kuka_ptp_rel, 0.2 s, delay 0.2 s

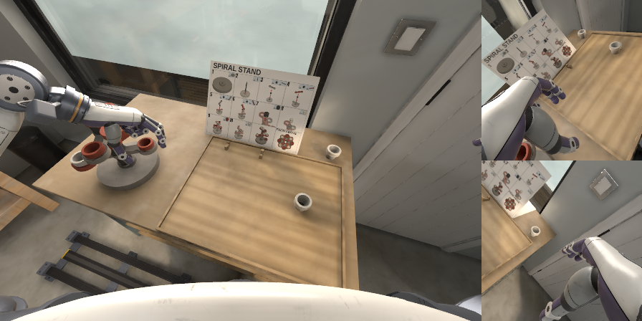R joints -49 68 97 130 96 -99 19, 304 -450 349, 0 0 -100, 100 0 0, 96, tips 15 -12 123, 21 106 124, 4 106 125, -13 107 122, -28 104 102. L joints 37 64 -17 121 99 -83 0, 424 237 252, -17 -17 -97, -65 76 -2, 68, tips 15 -5 124, 24 -88 125, 6 -88 125, -10 -40 66, -21 -39 60. Torso joints 689. Base. Head 0 52. Camera 125 0 593, 62 0 -79, 0 -100 0

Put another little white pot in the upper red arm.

L: PTP_REL {A1 3.18, A2 -6.81, A3 -6.82, A4 1.92, A5 -8.15, A6 -1.00, A7 5.30}
L: GRIP(68.3)
